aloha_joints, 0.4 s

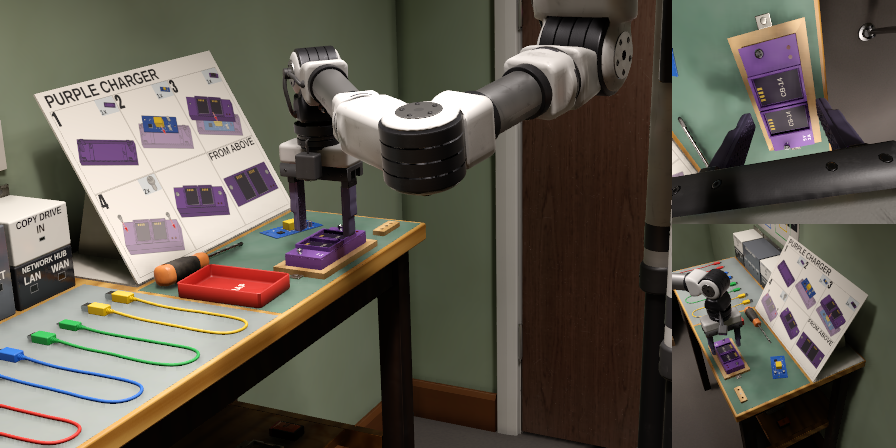R joints -65 81 89 131 96 97 43, 603 -6 54, 0 -1 -100, -95 32 0, 70. Torso joints 614. Camera 292 1515 518, 18 -94 -29, -98 -18 -5
[-1.129, 1.414, 1.550, 2.281, 1.671, 1.684, 0.754, 0.63, 0.614]

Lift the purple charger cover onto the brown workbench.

[-1.128, 1.387, 1.619, 2.274, 1.734, 1.650, 0.755, 0.63, 0.614]
